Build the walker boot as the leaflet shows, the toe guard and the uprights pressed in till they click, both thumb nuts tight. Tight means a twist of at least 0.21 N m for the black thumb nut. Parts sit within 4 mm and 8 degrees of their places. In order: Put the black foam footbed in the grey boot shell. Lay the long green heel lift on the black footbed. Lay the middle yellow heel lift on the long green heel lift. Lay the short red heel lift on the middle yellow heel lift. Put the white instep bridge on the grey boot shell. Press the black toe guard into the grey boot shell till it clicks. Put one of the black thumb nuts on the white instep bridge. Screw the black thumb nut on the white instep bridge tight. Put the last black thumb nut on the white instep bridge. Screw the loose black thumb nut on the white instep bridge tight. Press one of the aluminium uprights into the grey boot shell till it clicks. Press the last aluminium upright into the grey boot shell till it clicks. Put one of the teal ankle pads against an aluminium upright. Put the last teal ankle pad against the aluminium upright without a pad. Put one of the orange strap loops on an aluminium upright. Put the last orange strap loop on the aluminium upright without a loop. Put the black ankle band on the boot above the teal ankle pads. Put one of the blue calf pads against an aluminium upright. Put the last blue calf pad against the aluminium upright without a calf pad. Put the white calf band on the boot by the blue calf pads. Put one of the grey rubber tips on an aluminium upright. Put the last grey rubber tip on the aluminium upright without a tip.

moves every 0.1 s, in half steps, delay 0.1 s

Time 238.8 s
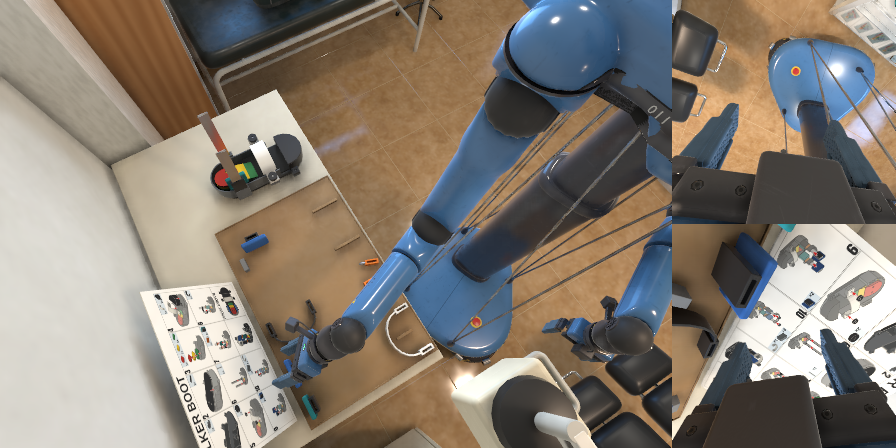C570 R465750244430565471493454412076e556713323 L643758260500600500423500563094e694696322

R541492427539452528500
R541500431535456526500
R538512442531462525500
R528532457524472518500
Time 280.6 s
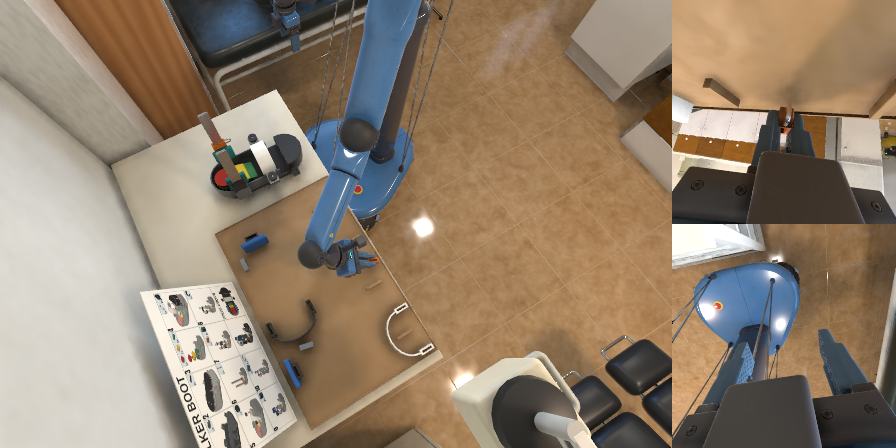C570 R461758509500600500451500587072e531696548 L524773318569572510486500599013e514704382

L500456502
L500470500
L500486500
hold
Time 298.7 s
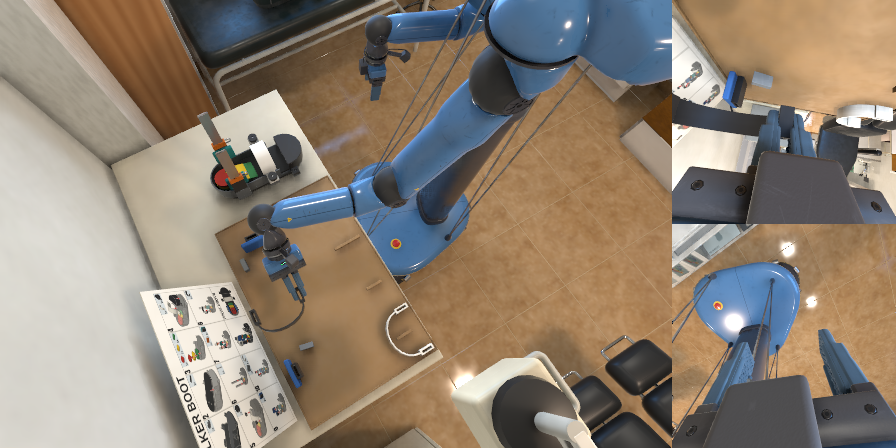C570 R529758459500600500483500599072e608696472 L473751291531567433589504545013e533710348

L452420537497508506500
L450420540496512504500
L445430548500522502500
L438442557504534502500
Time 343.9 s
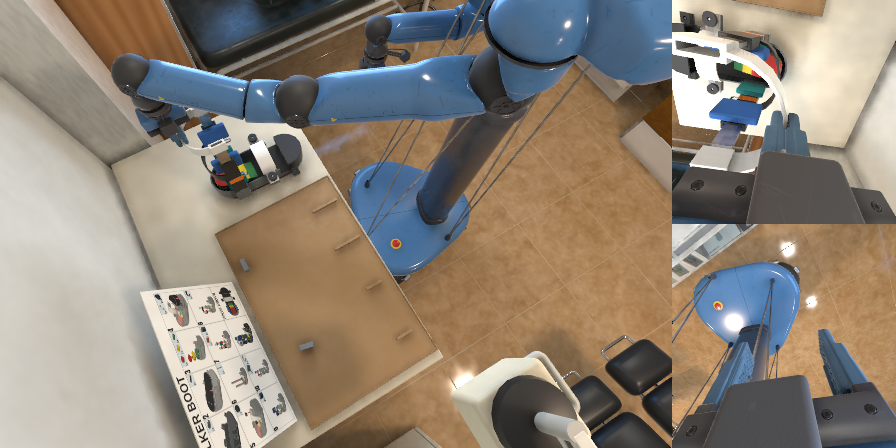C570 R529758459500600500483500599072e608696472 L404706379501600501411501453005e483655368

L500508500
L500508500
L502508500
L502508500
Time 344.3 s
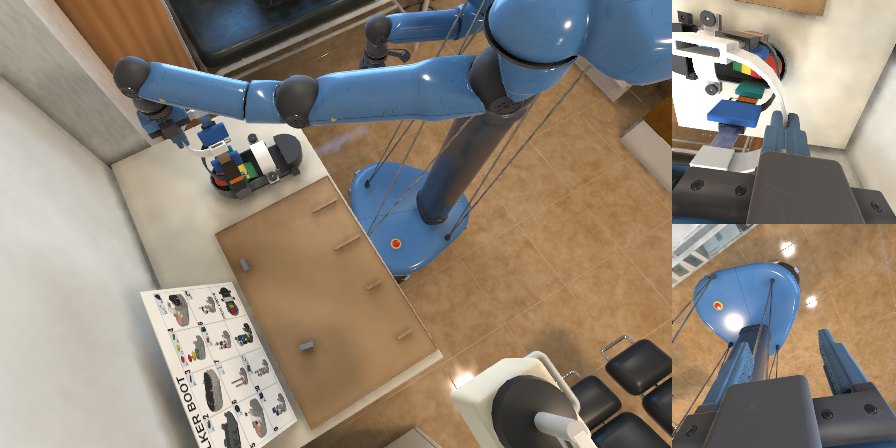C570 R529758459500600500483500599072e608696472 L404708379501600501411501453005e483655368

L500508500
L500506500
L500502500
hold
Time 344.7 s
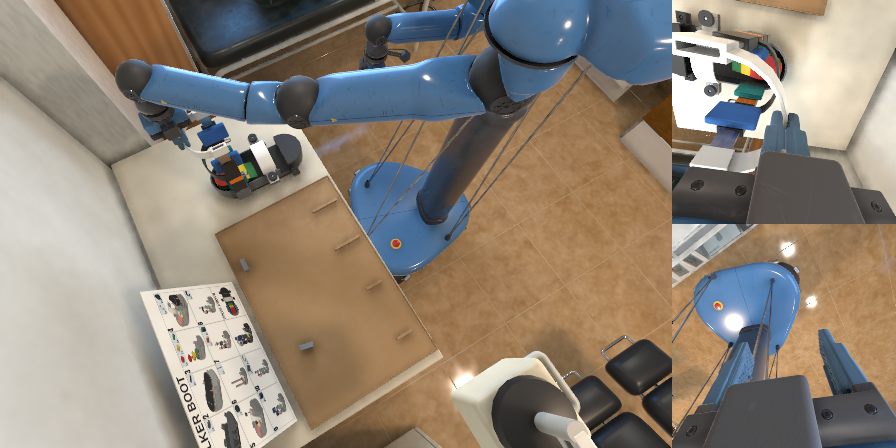C570 R529758459500600500483500599072e608696472 L404709379501600501411501453005e483655368

hold
L500512500
L500526500
L502532500
L500532500
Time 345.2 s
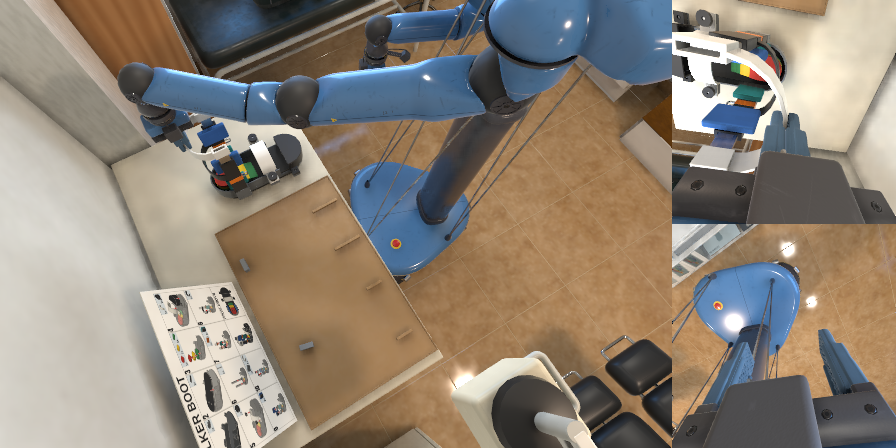C570 R529758459500600500483500599072e608696472 L404712379501600501411501453005e483655368

L500526500
L500516500
L500510500
L500506500
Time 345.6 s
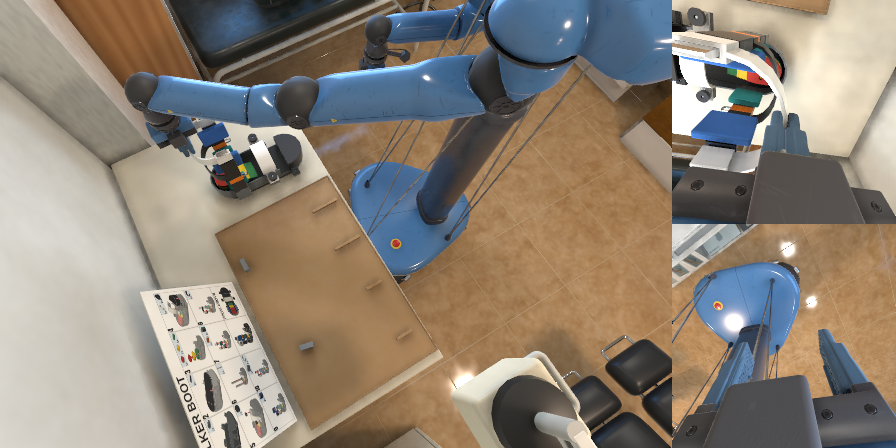C570 R529758459500600500483500599072e608696472 L404718379501600501411501453005e483655368

hold
hold
L500500502500500500514
L500500502500500500512
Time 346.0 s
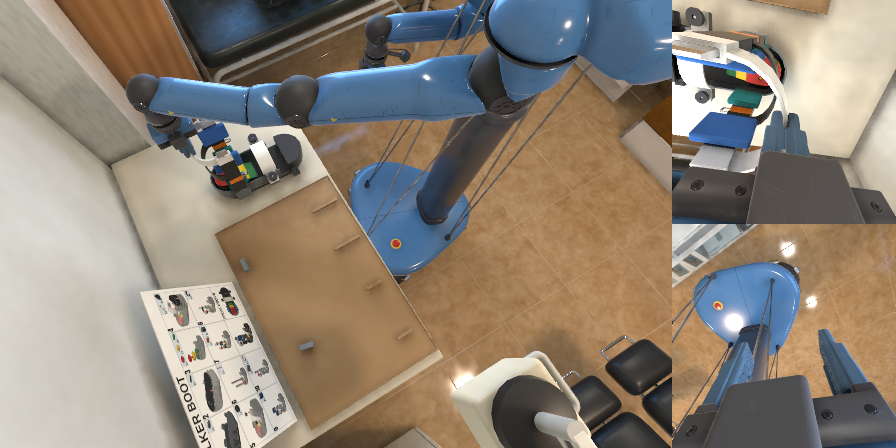C570 R529758459500600500483500599072e608696472 L404719379501600501411501454005e483655368

hold
hold
hold
hold
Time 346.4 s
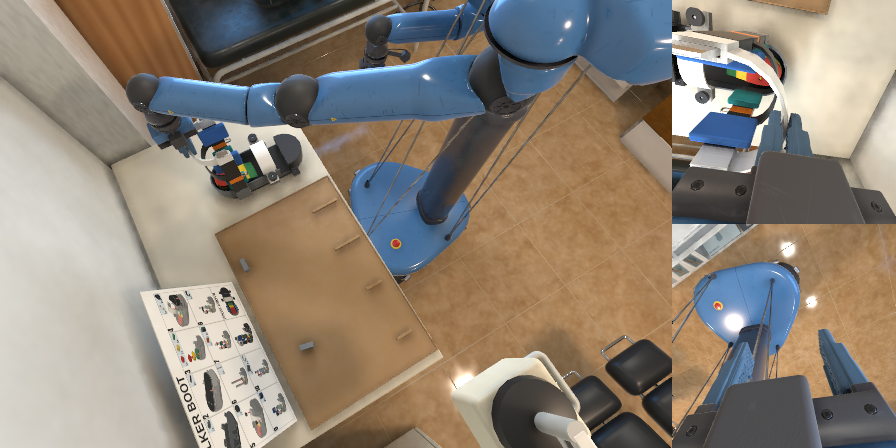C570 R529758459500600500483500599072e608696472 L404719379501600500411501454016e483655368

L502498498
L502492498
L500484498
L500470498
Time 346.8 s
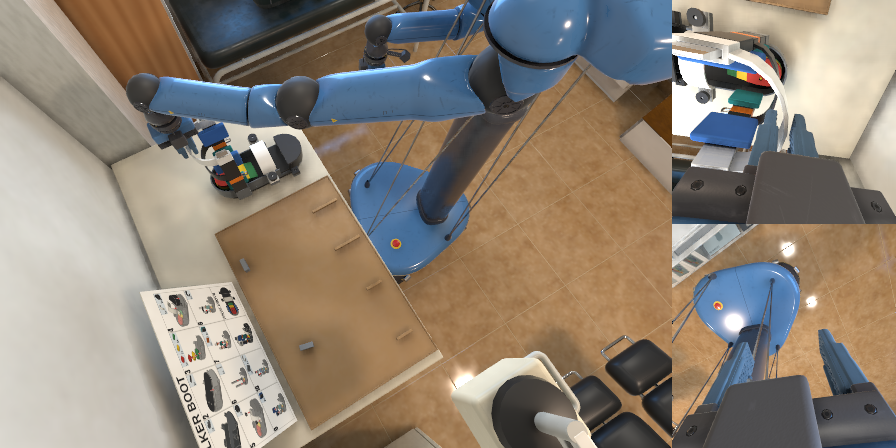C570 R529758459500600500483500599072e608696472 L404718379501600501411501454017e483656368

L501460492
L503462474504500502500
L507472453506498501513
L510488428510498501500
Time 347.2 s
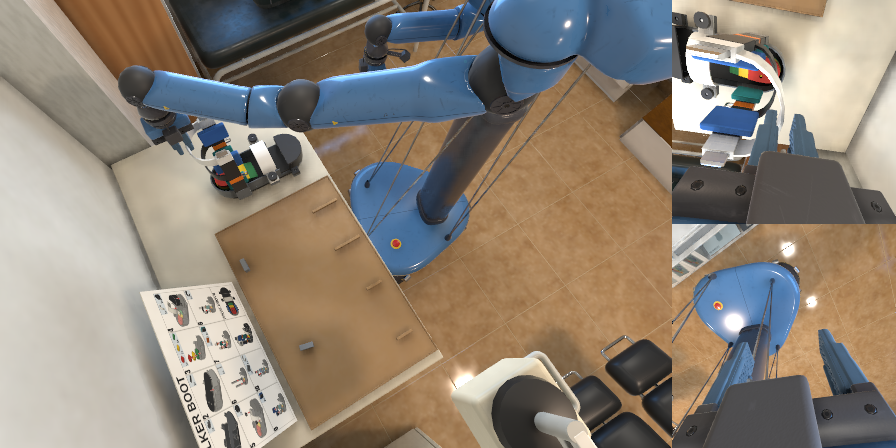C570 R529758459500600500483500599072e608696472 L404711376500600502411501454017e484658366

L515504412512498503500
L521518399514498502500
L529526398515498504500
L534536402513498507500
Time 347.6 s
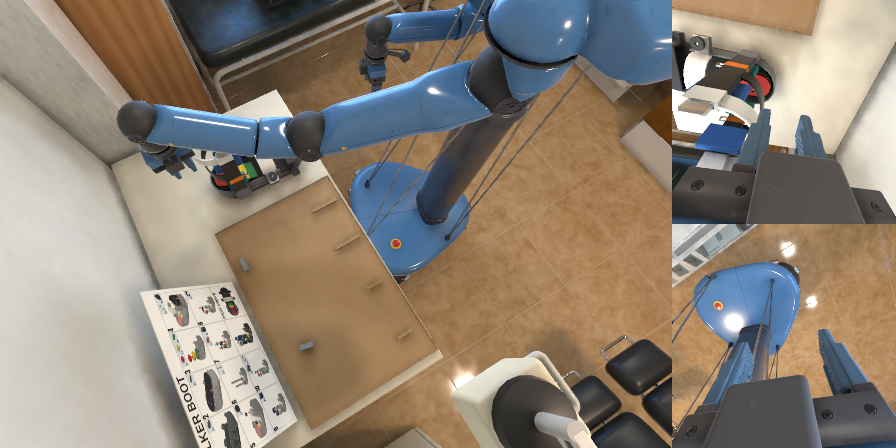C570 R529758459500600500483500599072e608696472 L408711358498599511412503452030e487668354

L539544409513500507500
L541554415513500507500
L546562421511498507500
L548566426511498509500
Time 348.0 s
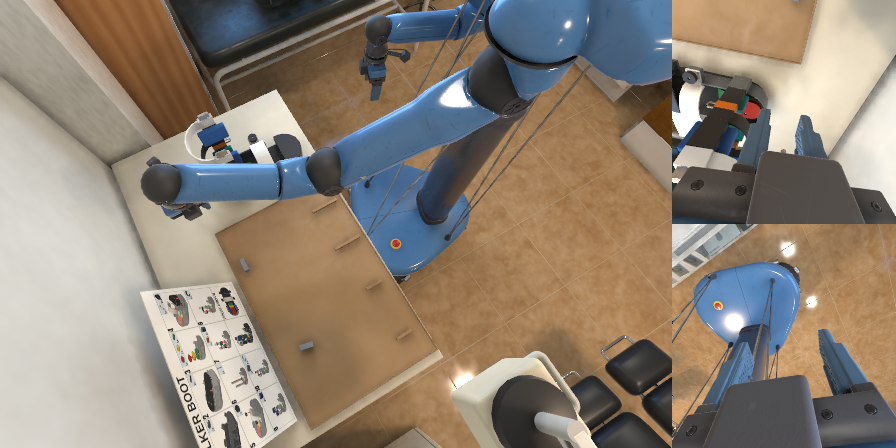C570 R529758459500600500483500599072e608696472 L415719339493598520412503452030e497681341

L549568430509498509500
L546572441507498507500
L540574456507498507500
L527578473505498506500
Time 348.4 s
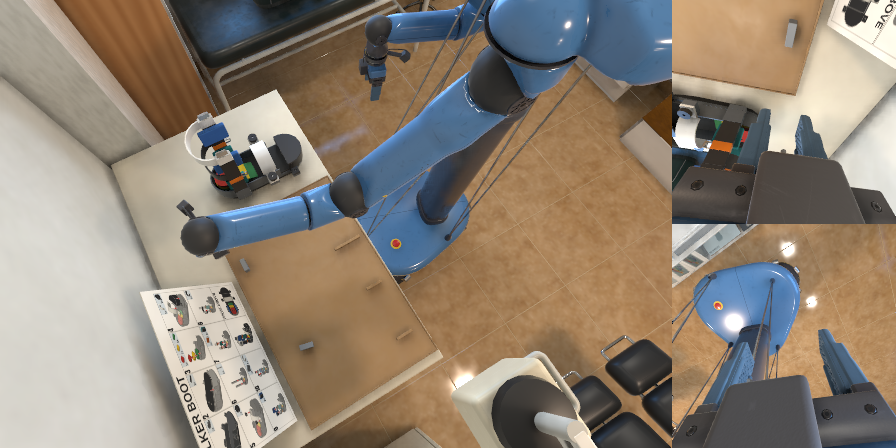C570 R529758459500600500483500599072e608696472 L426736322486595528413501451030e509692334

L514584484
L506584495
L502576498
L500556500
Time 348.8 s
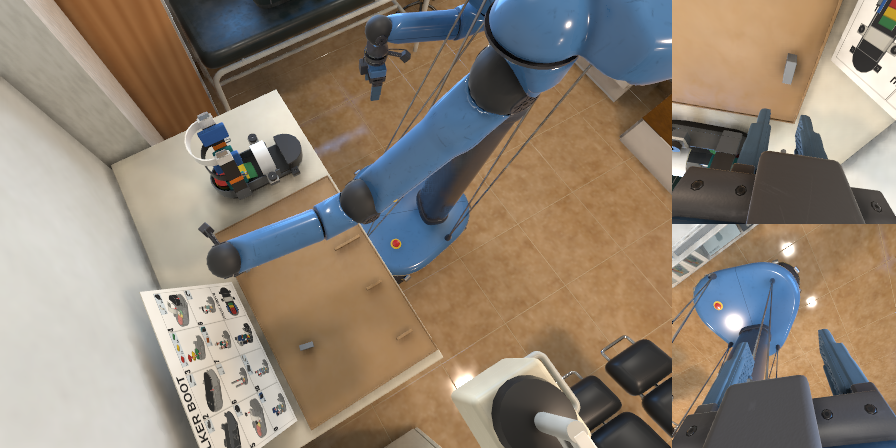C570 R529758459500600500483500599072e608696472 L430755318484594530413501450030e513695332

L500534500
L500514500
hold
L500500500
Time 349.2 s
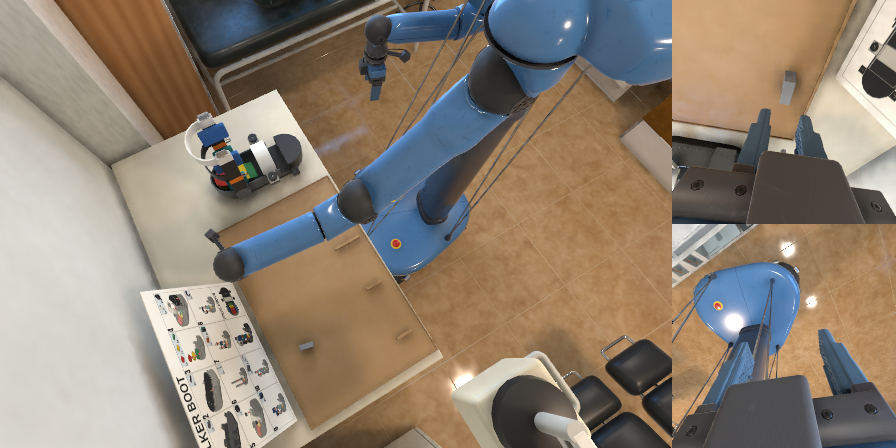C570 R529758459500600500483500599072e608696472 L430763318483594530413500450030e512694332

hold
L500504500
L500522500
L500542500
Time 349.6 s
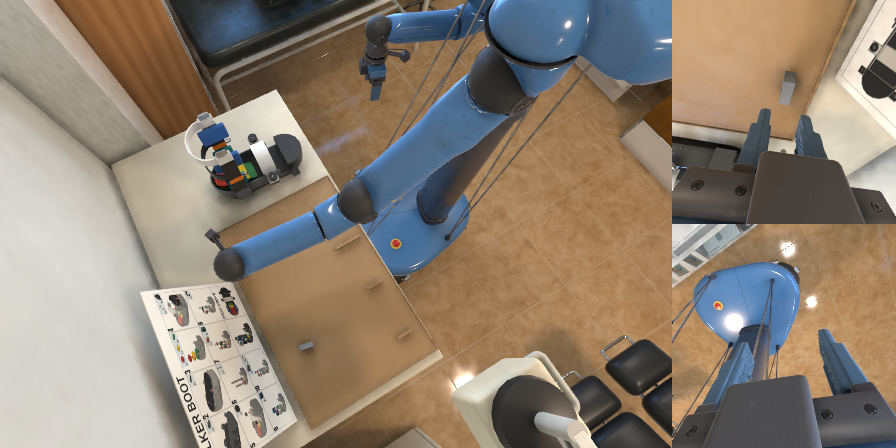C570 R529758459500600500483500599072e608696472 L430764318483594529413500450030e512694332

L500550498500500502500
L500546498
L500532500
L500514500
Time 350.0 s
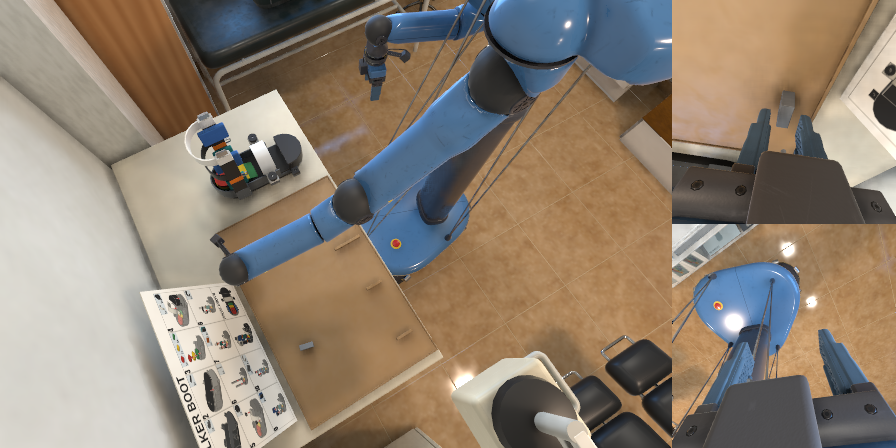C570 R529758459500600500483500599072e608696472 L430774318483594530413500450030e509690330

hold
hold
hold
L500500500500500500470
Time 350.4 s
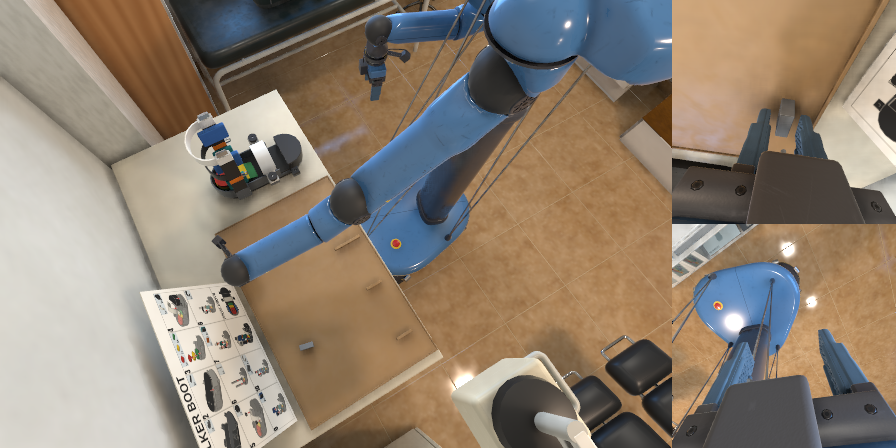C570 R529758459500600500483500599072e608696472 L430776318483594529413500450030e508689330

hold
hold
hold
hold
hold
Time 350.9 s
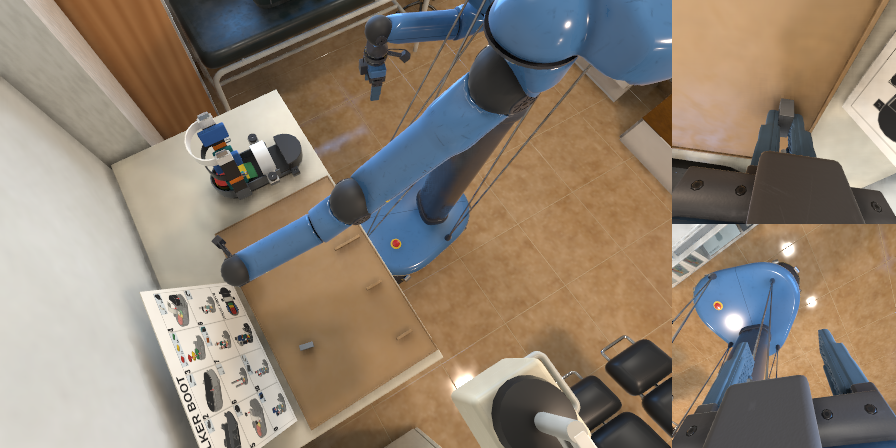C570 R529758459500600500483500599072e608696472 L430776318483594529413500450013e508689330

L500496500
L500486500
L500474500
L500460500
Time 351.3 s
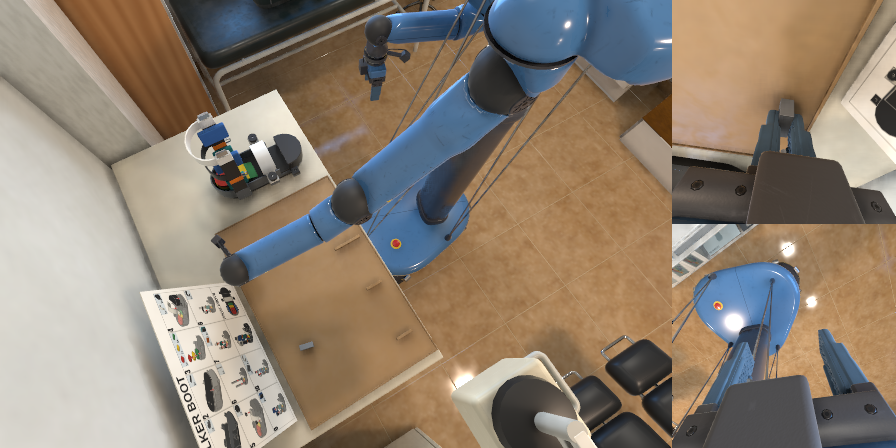C570 R529758459500600500483500599072e608696472 L430774318483594529413499450013e509690330

L500450500
L502458502
L502470502
L500484500
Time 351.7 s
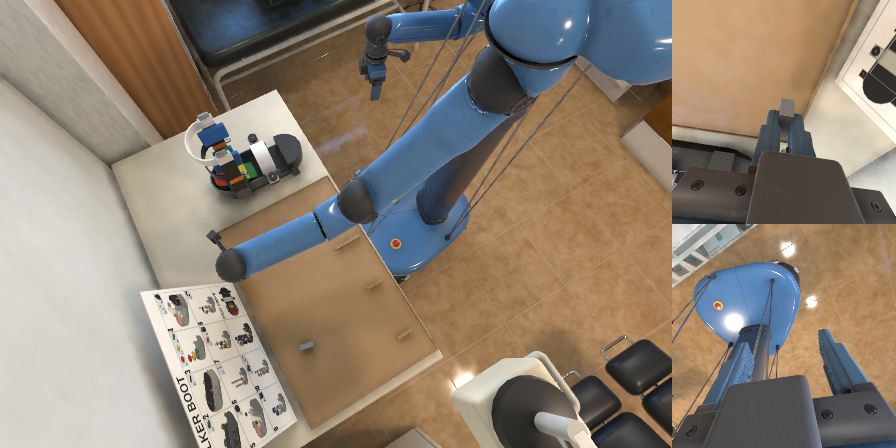C570 R529758459500600500483500599072e608696472 L430765318482594529413499450013e512694332

L500496500
hold
hold
L493488507496516504500
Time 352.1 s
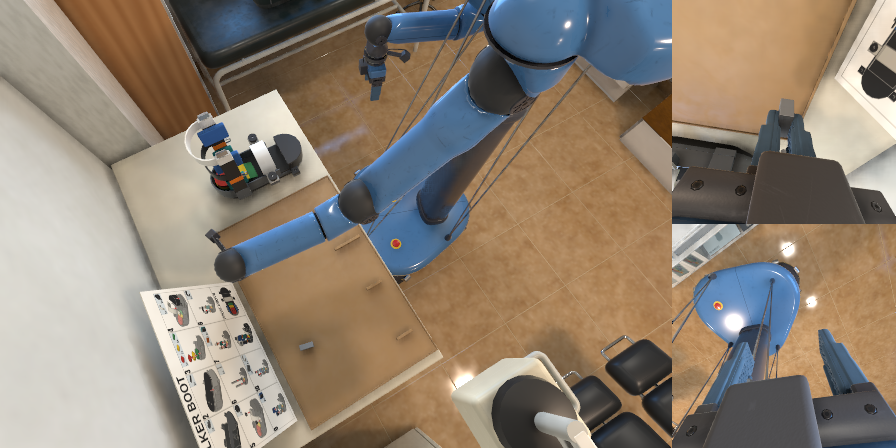C570 R529758459500600500483500599072e608696472 L430764318483594530413500450013e513694332

L485474514491534509500
L480464520487546511500
L478460524485556512500
L477454527483562514500
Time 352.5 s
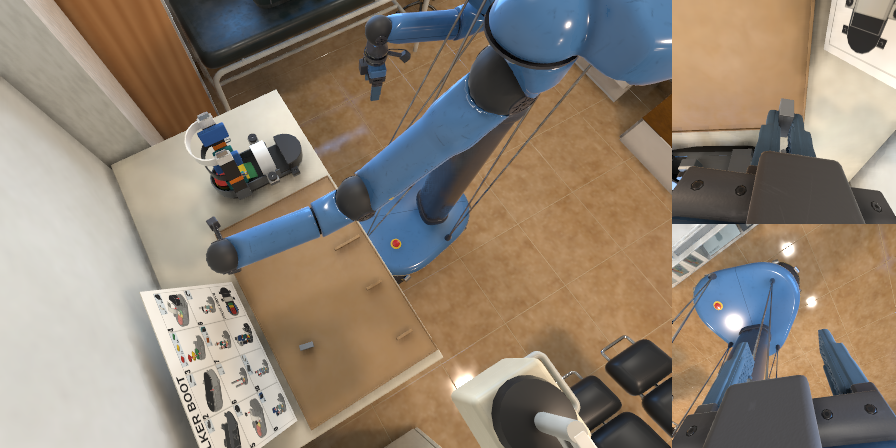C570 R529758459500600500483500599072e608696472 L427758321484595527403490476013e511694334

L477450529483566514500
L479450530483566512500
L479450532483566512500
L479448532483566512500
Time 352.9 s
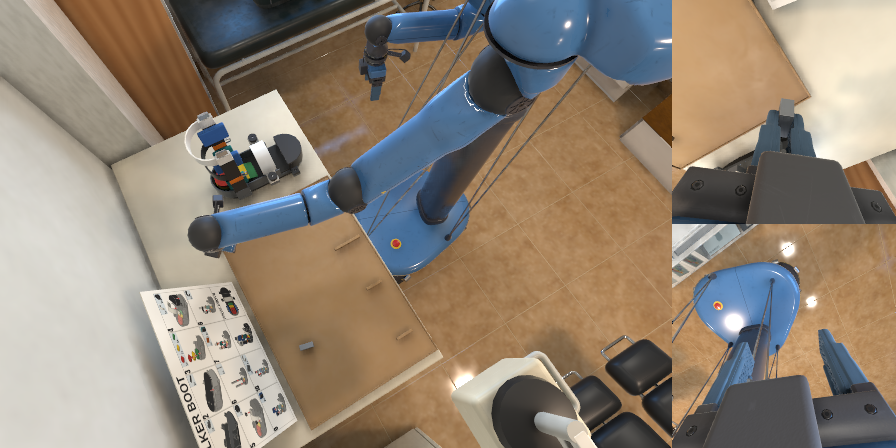C570 R529758459500600500483500599072e608696472 L422747328487597522406481528013e507691337

L481446532483568512500
L484448534485568512500
L484446536485566512500
L486446536483566510500
